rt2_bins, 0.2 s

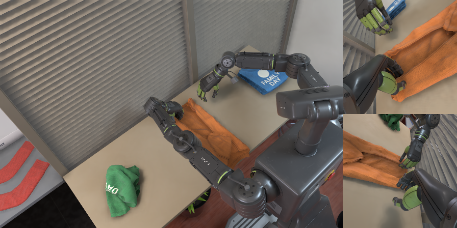R 579 -119 82, 0 0 -100, 34 94 0, 31, tips 14 24 124, 21 70 125, 4 69 125, -13 70 122, -27 72 110. L 630 60 19, 0 0 -100, -4 100 0, 19, tips 15 -31 124, 21 -65 125, 4 -64 125, -13 -62 121, -28 -63 109. Base. Camera -163 561 1290, 52 -31 -79, -63 -76 -12

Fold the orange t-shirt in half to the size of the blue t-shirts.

0 128 128 128 128 128 128 175 128 128 128 128 128 128 128 128 128 128 128 128 128 128 128 128 128 128 128 128 128 222 129 126 128 128 130 129 128 129 128 128 129 128 128 128 128 128 128 128
